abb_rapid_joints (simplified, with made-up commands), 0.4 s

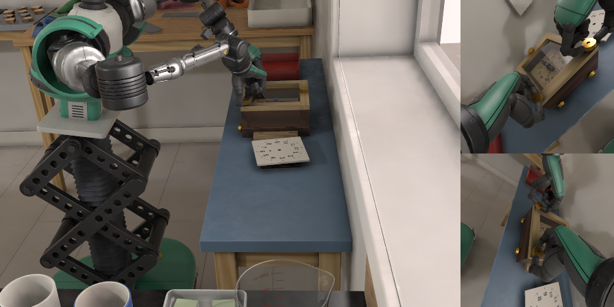R joints 108 57 -98 116 104 -51 -16, 456 -88 946, 0 0 -100, 33 94 0, 9, tips 18 29 106, 19 63 108, 6 44 70, -10 40 62, -20 39 56. L joints 108 51 -97 129 60 -70 69, 458 75 943, 0 0 -100, -96 27 0, 9, tips 18 -29 106, 18 -64 107, 6 -43 70, -9 -40 62, -21 -39 56. Torso joints 217. Base. Camera 549 -1508 1552, -9 88 -47, 100 7 -7
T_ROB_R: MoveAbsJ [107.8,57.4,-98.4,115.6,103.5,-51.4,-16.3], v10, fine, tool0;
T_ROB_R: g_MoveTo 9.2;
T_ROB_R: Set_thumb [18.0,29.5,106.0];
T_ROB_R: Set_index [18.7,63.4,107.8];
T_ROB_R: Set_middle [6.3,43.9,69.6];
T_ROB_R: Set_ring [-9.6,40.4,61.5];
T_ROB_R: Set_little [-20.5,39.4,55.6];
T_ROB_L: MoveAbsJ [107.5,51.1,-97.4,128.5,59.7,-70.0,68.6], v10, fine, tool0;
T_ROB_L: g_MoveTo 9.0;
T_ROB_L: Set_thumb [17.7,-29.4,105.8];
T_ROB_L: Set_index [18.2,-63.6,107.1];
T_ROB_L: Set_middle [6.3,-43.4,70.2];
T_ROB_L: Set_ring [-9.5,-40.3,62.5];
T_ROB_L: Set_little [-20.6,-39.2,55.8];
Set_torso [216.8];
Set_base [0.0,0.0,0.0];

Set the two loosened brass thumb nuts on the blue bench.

T_ROB_R: MoveAbsJ [100.4,46.8,-90.2,97.5,124.4,-73.1,-65.3], v200, fine, tool0;
T_ROB_R: g_MoveTo 0.0;
T_ROB_R: Set_thumb [17.8,38.4,102.9];
T_ROB_R: Set_index [19.7,53.6,103.4];
T_ROB_R: Set_middle [6.3,43.9,65.2];
T_ROB_R: Set_ring [-9.5,40.9,57.2];
T_ROB_R: Set_little [-20.5,39.6,53.2];
T_ROB_L: MoveAbsJ [108.5,35.9,-97.4,123.2,60.9,-97.9,110.5], v200, fine, tool0;
T_ROB_L: g_MoveTo 0.0;
T_ROB_L: Set_thumb [18.6,-37.0,102.6];
T_ROB_L: Set_index [19.7,-54.1,103.1];
T_ROB_L: Set_middle [6.3,-43.4,65.7];
T_ROB_L: Set_ring [-9.9,-40.2,58.3];
T_ROB_L: Set_little [-20.8,-39.8,52.9];
Set_base [-0.1,0.1,0.0];
